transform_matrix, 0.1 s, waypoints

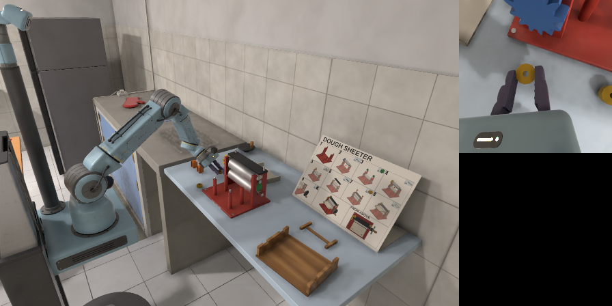R 640 56 43, 38 -66 -64, -86 -50 0, 28. Base. Camera -29 -1004 752, 51 74 -44, 82 -57 1
matrix: 0.328 -0.864 0.383 0.640 -0.555 -0.504 -0.662 0.056 0.765 0.005 -0.644 0.043; gripper: 0.028
base: 0.000 0.000 0.000

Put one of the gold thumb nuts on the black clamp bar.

matrix: 0.328 -0.864 0.383 0.640 -0.554 -0.504 -0.662 0.057 0.765 0.005 -0.644 0.046; gripper: 0.000
